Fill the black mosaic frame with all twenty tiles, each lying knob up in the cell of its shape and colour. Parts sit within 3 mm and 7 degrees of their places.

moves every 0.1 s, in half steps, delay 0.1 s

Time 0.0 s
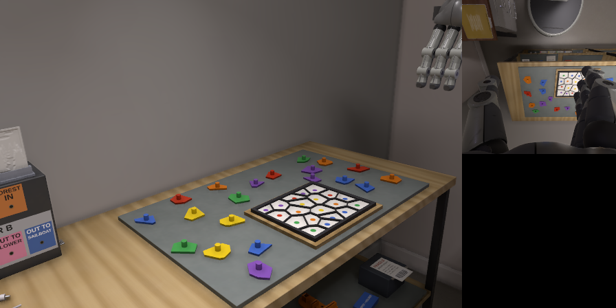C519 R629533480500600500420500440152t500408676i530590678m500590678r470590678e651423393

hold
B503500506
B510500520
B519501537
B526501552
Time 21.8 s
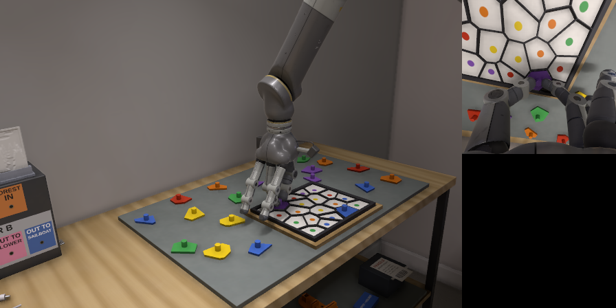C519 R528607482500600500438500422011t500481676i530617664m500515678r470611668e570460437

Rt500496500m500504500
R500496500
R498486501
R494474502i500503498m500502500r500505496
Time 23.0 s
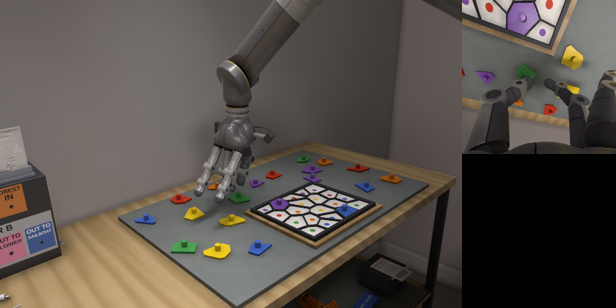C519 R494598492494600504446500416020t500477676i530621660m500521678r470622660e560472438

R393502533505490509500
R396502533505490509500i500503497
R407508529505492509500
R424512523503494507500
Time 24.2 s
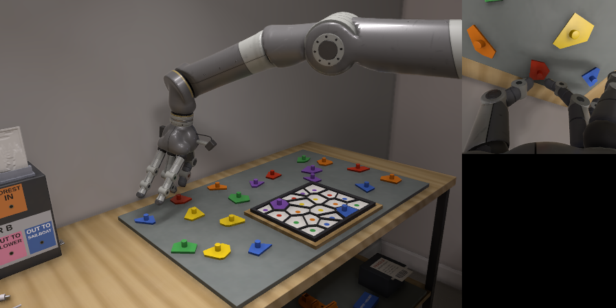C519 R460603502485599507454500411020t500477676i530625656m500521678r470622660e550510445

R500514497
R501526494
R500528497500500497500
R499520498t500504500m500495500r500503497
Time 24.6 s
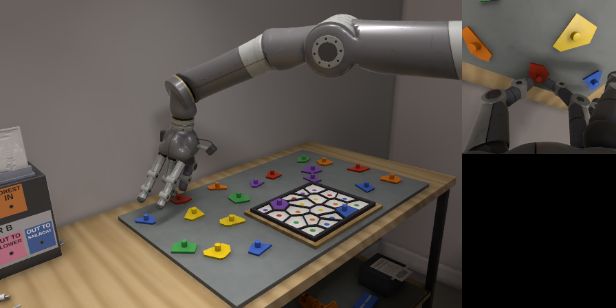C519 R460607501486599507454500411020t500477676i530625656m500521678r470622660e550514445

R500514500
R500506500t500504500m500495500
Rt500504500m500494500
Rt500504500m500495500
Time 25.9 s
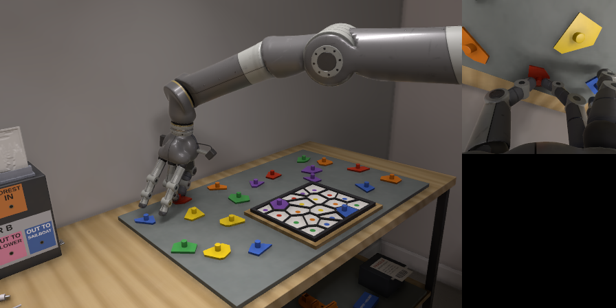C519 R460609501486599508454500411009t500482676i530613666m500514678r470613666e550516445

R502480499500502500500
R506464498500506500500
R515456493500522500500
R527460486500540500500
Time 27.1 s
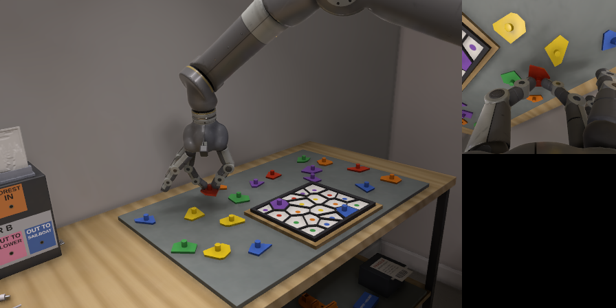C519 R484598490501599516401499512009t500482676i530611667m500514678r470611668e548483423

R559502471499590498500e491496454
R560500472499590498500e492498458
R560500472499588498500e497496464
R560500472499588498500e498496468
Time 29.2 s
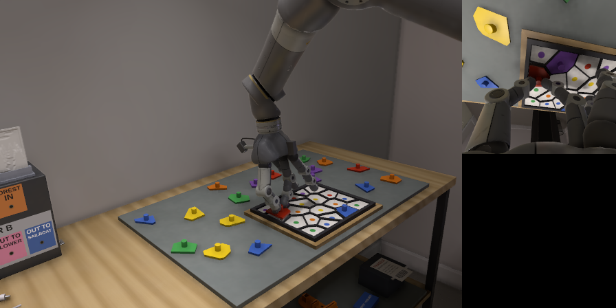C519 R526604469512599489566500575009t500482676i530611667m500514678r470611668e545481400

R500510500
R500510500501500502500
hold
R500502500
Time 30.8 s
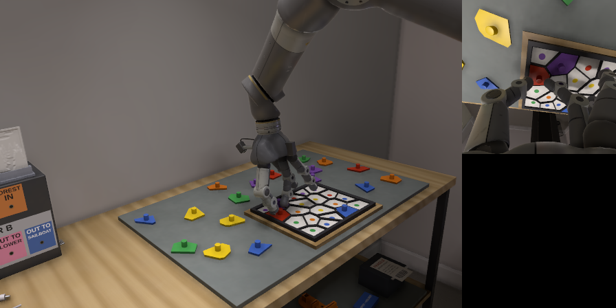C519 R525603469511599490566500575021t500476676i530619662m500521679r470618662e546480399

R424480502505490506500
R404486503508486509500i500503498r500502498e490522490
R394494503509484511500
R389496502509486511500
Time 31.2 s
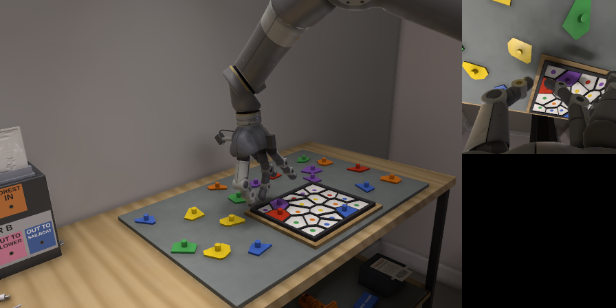C519 R510599470507600494560500580020t500477676i530624657m500520679r470624658e545482398

R389498505507486512500
R387500506507484515500
R386502505507484515500
R387500504507486515500
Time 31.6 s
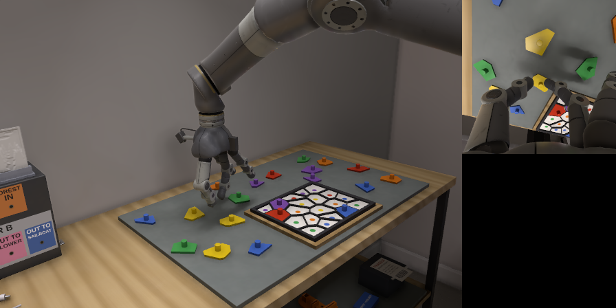C519 R484598471499600500550500586020t500477676i530625657m500520679r470625657e542490400

R389502505507486515500
R390504507507486515500
R398508508505486516500
R410514506504488515500
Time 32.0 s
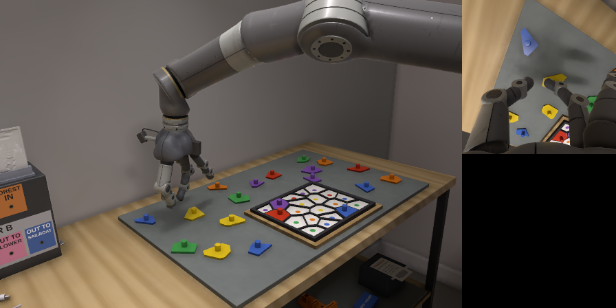C519 R457599472489599505539500592020t500477676i530624657m500520679r470625657e539505411

R431518504504492512500
R453520505502494509500
R474514503501496507500
hold
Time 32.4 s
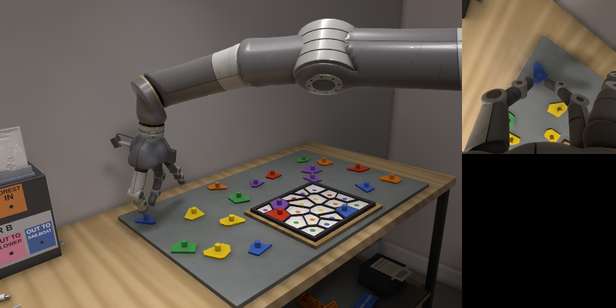C519 R444602472483598507533500594020t500477676i530624657m500520679r470625657e540516420

hold
hold
R500500503
hold
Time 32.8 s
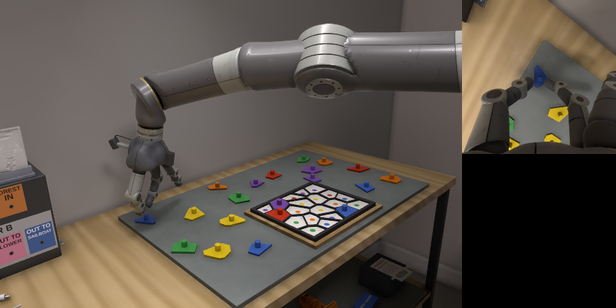C519 R443603472481598506533500594020t500477676i530624657m500520679r470625657e540516420

R501506502
R501518502
R501526502
R501526502
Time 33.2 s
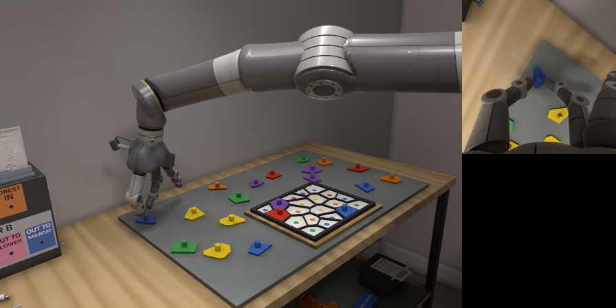C519 R443605473481598507533500594020t500477676i530624657m500520679r470625657e540518420

R500518500t500505500m500494500
R500510500
R500504500t500505500m500493499
Rt500505500m500493499
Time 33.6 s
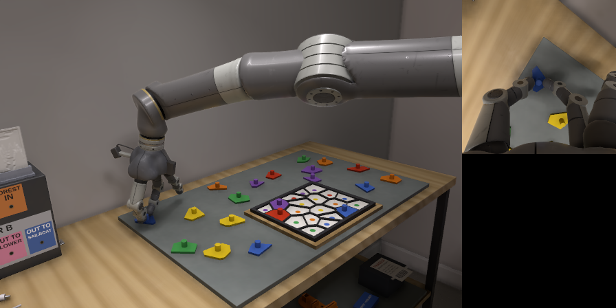C519 R443609473481598506533500594013t500480676i530624657m500516679r470625657e540520421

Rt500501499m500497499
Rt500503499i500498502m500495498r500496503
Ri500496504r500494505
Rt500504499i500495505m500494498r500493506
Ri500495504r500493506
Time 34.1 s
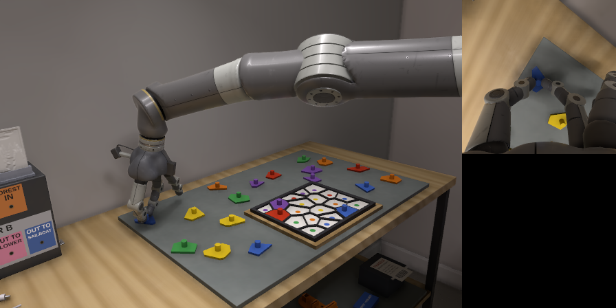C519 R443609473481598506533500594009t500481676i530623659m500514678r470621660e540520421

Rr500493505
hold
hold
R500498500i500502498r500498501
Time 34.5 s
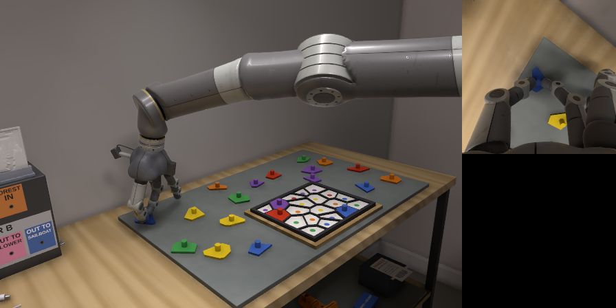C519 R443609473481598506533500594009t500482676i530614666m500514678r470613666e540520421

R500490500
R503474500
R514462499
R532462498e493440449
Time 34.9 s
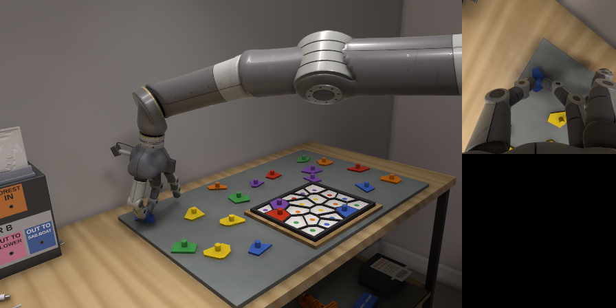C519 R443607473481598506533500594009t500482676i530611668m500514678r470611667e540518420

R549466497
R563476495502502499500
R573484495
R585490493
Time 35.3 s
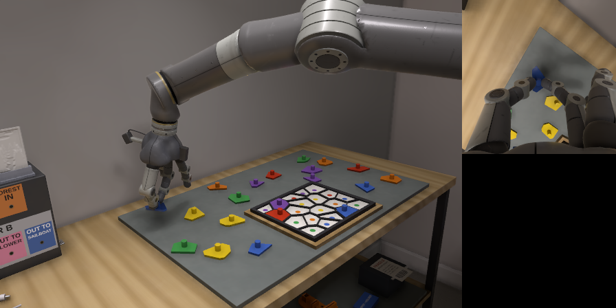C519 R453600472480598507533500594009t500482676i530611668m500514678r470611667e540502408

R596494492499502498500
R606496491
R615498492e525432470
R617500493500502497500
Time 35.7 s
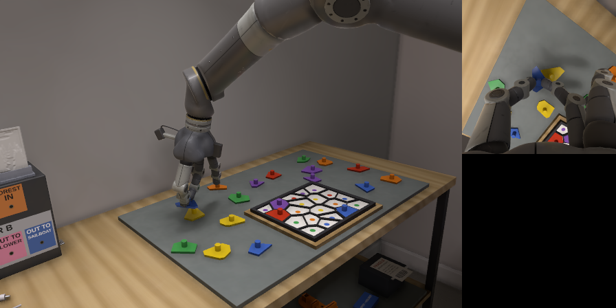C519 R477598470480598507534501594009t500482676i530611668m500514678r470611667e545481397

R617500493
R617500493
R620500493497502497500
R619502491
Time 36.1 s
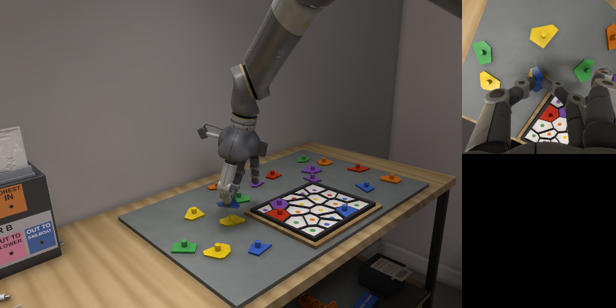C519 R499598469480598508535500594009t500482676i530611668m500514678r470611667e551469396

R617502493500502497500e536450510
R617500493e538454513
R619500491499502498500e540454521
R617500493
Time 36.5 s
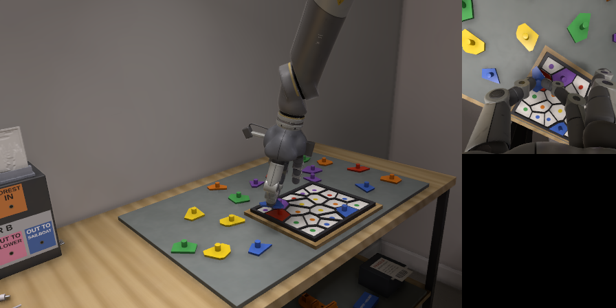C519 R529598466481598508536500593009t500482676i530611668m500514678r470611667e563454400

R607502493499502498500
R596506492
R577512494
R556520496
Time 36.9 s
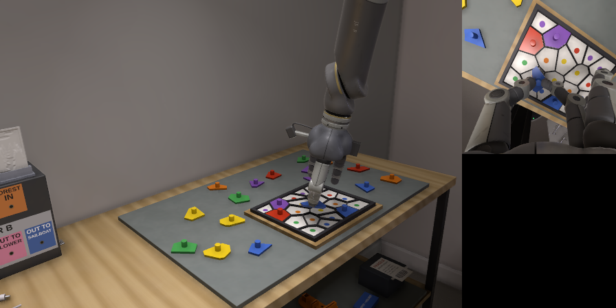C519 R550599465481598508537500593009t500482676i530611668m500514678r470611667e570448406

R533526499
R516526500
R504516499
hold
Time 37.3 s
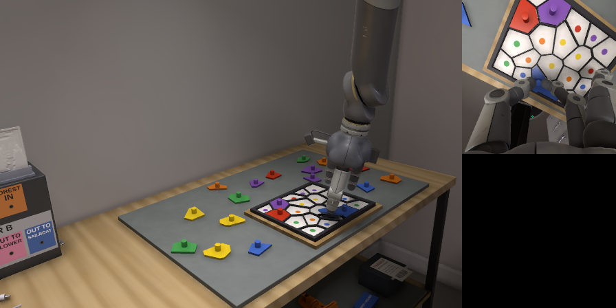C519 R558604464481598507537500593009t500482676i530611668m500514678r470611667e569449411

R500498500500502500500
hold
hold
R500504500
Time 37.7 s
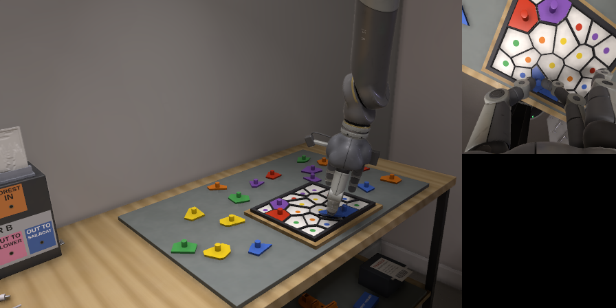C519 R558604464481598507538500592009t500482676i530611668m500514678r470611667e569450411

R500510500
R498512501
R498510501
hold
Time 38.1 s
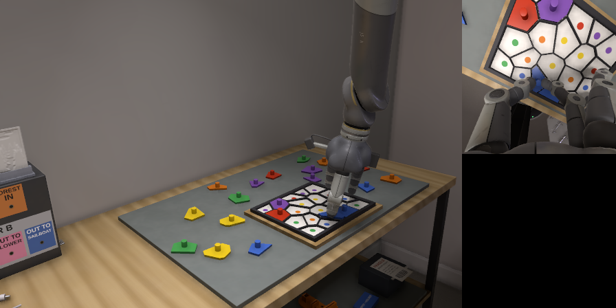C519 R558606464482598507538500592009t500482676i530611668m500514678r470611667e567451412

hold
hold
R500502500t500502499i500503498m500498499
Rt500501500i500501500m500499500
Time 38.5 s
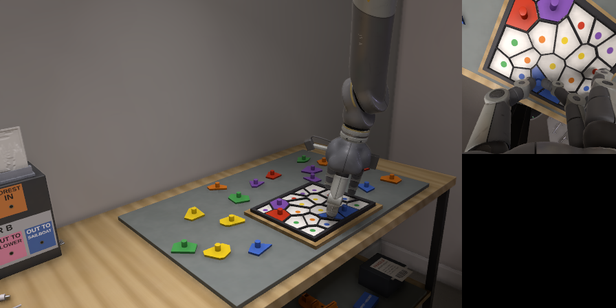C519 R558606464482598507538500592009t500482676i530611668m500514678r470611667e567452412

Rt500498500m500502500
Rt500497500m500503500
Rt500496500m500504500
R499498498t500495500i500503498m500506500r500504497
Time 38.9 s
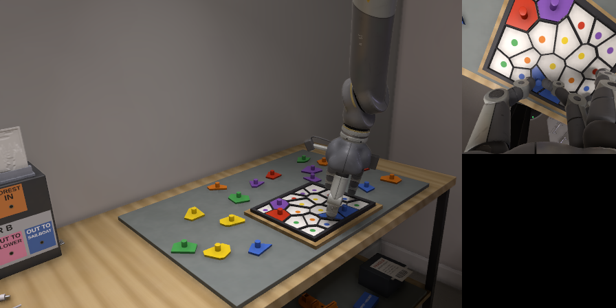C519 R558607464482598507538500592013t500480676i530611668m500516678r470611667e567452412

R499486498t500498500i500508494m500506500r500509494
R493474498i500510492r500510493
R473470489500498497500i500509493m500501500r500509493e511484466
R450474479499496496500i500506495e501492450
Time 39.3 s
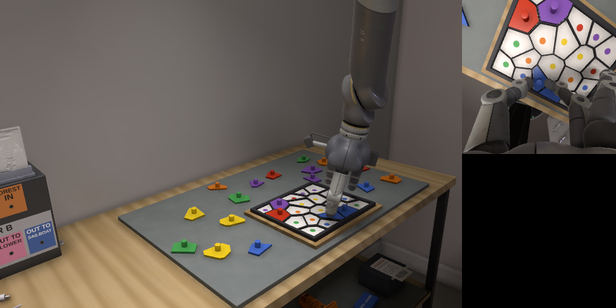C519 R557603464482598507538500592021t500477676i530620661m500522678r470620661e569449408

R422480468498494494500i500503497m500499500r500503497e488506440
R406486460497492493500r500502498e473520432
R395494456498490491500i500502498e465534428
R390498456498490491500i500504496e463542432
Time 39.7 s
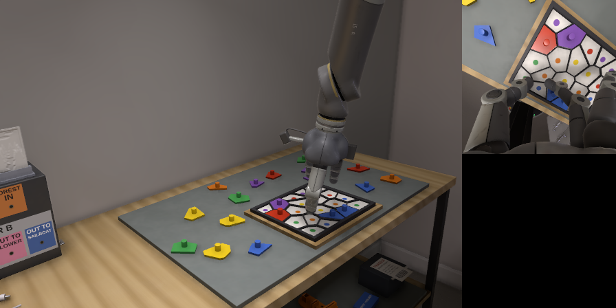C519 R539599456486599505533500594021t500477676i530621660m500521678r470624657e564452394

R388498454497492493500e464548439
R388498454497492493500
R388502454498492491500
R390504456498492491500i500503497
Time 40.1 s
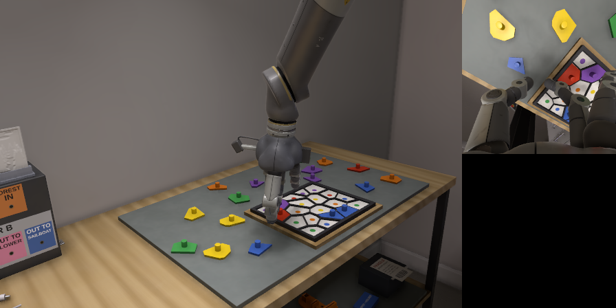C519 R517598447492600502527500596021t500477676i530622660m500521678r470624657e558461384

R398510456497492493500
R410514462498492494500
R433518472497494497500
R456520481499496498500i500503497
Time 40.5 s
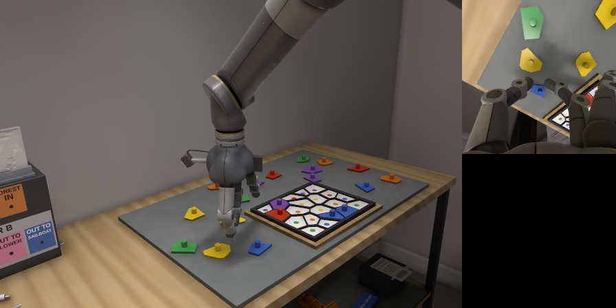C519 R493601437500600501521499598020t500477676i530621660m500521678r470624657e550476379

R479512494
R493504498
Ri500503497
hold
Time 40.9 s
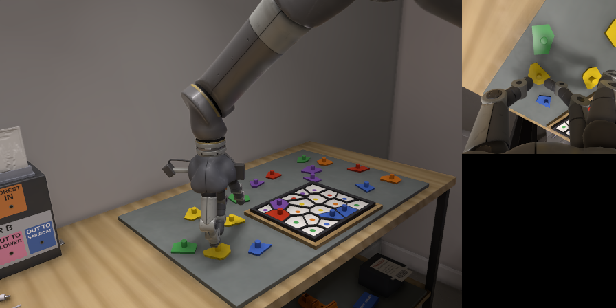C519 R489603435501600500520500598020t500477676i530620661m500521678r470624657e548479379

R501502502i500503497
R501512502i500503497
R501524502i500503497
R500526500i500503497
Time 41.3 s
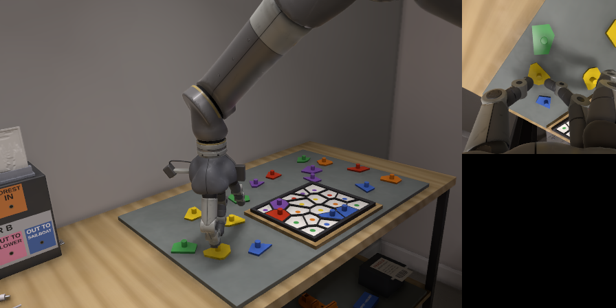C519 R489605435500600500520500598020t500477676i530618663m500521678r470624657e547480379

R500522500t500505500i500507494m500496500
R501514502t500506500i500508493m500495500
R501508502t500506500m500495500
R500502500t500506500m500495500
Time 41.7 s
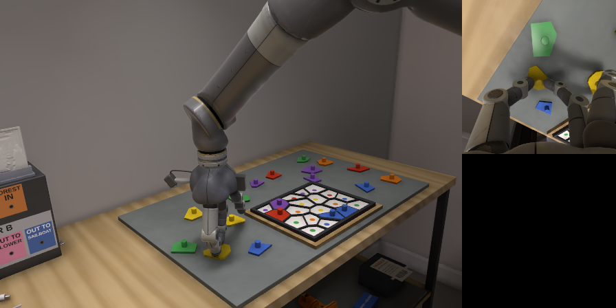C519 R489609435500600500520500598013t500481676i530621660m500517678r470624657e546482380

Rt500506500m500499500
Rt500503499i500503497m500496499r500500501
Rt500502498i500499500m500494497r500495504
Ri500498502m500493497r500493506
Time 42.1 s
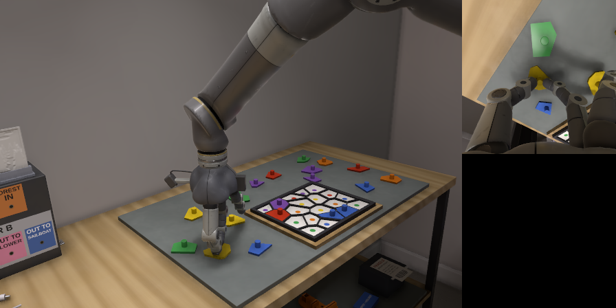C519 R489609435500600500520500598010t500484677i530621660m500517679r470625657e547482380

Ri500498501
Ri500499500m500495498
hold
Rr500503498
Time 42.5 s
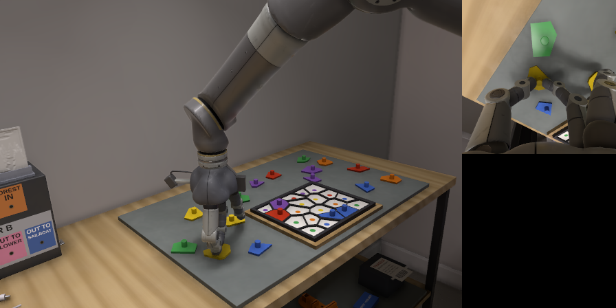C519 R489610435500600500520500598009t500483676i530613667m500516678r470614666e546482380

R500498500
R500494500
R503480500500498500500e505490493
R505466503500494500500e511480494
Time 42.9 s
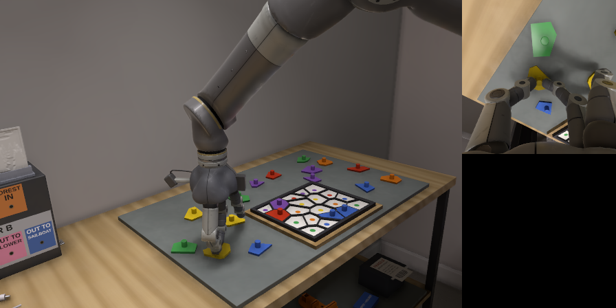C519 R489608435500600500519500598009t500483676i530611668m500516678r470617664e547481379

R516460510500480500500e515466506
R529462517500462500500
R544472526500444500500
R555480533500432500500
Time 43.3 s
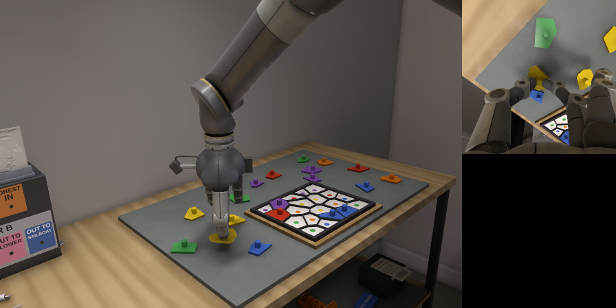C519 R494600438500600500498500600009t500483676i530611668m500516678r470617664e550474381

R561488538499424498500
R564494538499420498500
R565498540499418498500
R567500538502416499500e530462556
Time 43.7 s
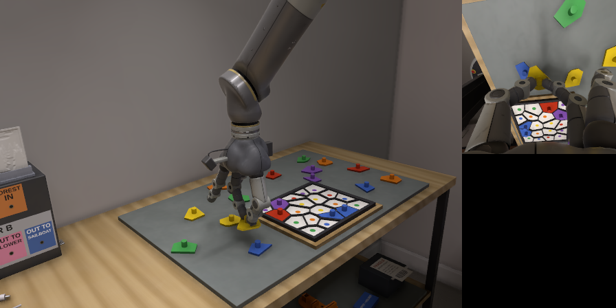C519 R507598446500600500442500582009t500483676i530611668m500516678r470617664e556462393

R567500538502416499500e532466556
R566500537499418498500e533468560
R565498540499418498500
R565500540500418500500
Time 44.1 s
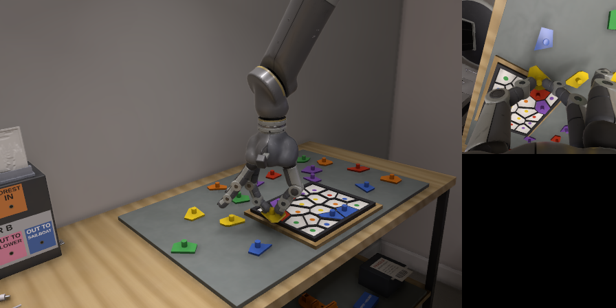C519 R524598456500600500403500523009t500483676i530611668m500516678r470617664e566452410

R564500538500418500500
R564500538499418498500
R565500540499418498500
R564500538500420500500
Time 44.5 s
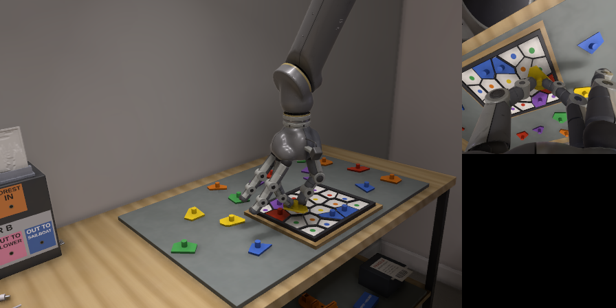C519 R536598463500600500406500467009t500483676i530611668m500516678r470617664e573448421

R562500535500424500500
R556504532502430499500e537492540
R544510526502444499500e524500532
R532518518500460500500e515506531
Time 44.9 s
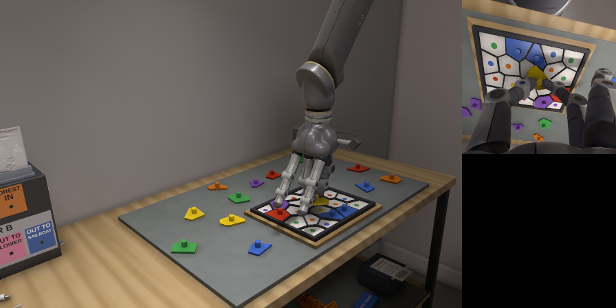C519 R551600471500600500441500419009t500483676i530611668m500516678r470617664e584445434

R520524512500476500500e503512526
R508526507500490500500
R501516502
R500504500500500500500
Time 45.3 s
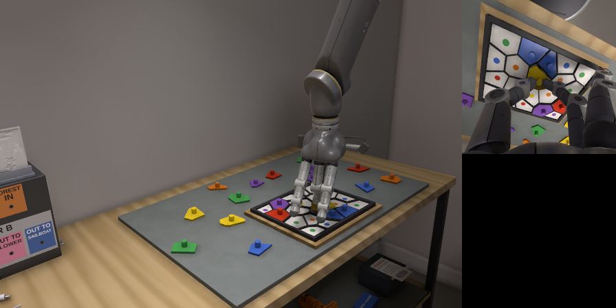C519 R553604473500600500451500413009t500483676i530611668m500516678r470617664e585448438

hold
hold
R500504500
R500510500500502500500
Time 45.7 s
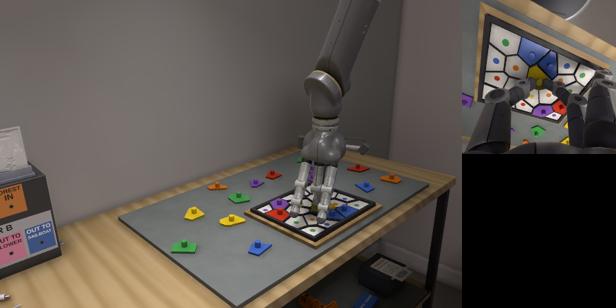C519 R553605473500600500451500413009t500483676i530611668m500516678r470617664e584448439

R500512500
R500510500
R500506500
hold
